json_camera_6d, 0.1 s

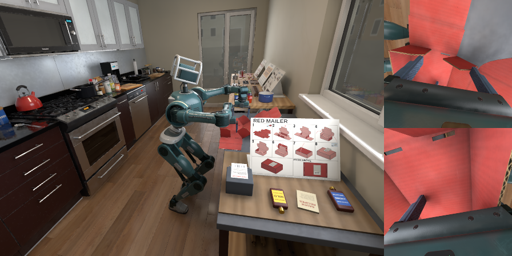R 294 21 1441, 14 86 49, -96 0 28, 110. L 403 -108 1507, 1 90 43, 97 10 -23, 110. Base. Camera 648, -6 -91 -42
{"right": {"position": [0.294, 0.021, 1.441], "rotation": [-0.242, 0.508, -0.827, -0.960, -0.005, 0.279], "gripper": 0.110}, "left": {"position": [0.403, -0.108, 1.507], "rotation": [0.255, -0.418, 0.872, 0.967, 0.105, -0.232], "gripper": 0.110}, "base": [0.000, 0.000, 0.000]}

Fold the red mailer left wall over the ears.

{"right": {"position": [0.295, 0.033, 1.445], "rotation": [-0.240, 0.509, -0.827, -0.966, -0.044, 0.254], "gripper": 0.110}, "left": {"position": [0.385, -0.109, 1.512], "rotation": [0.258, -0.420, 0.870, 0.966, 0.131, -0.223], "gripper": 0.110}, "base": [0.000, 0.000, 0.000]}
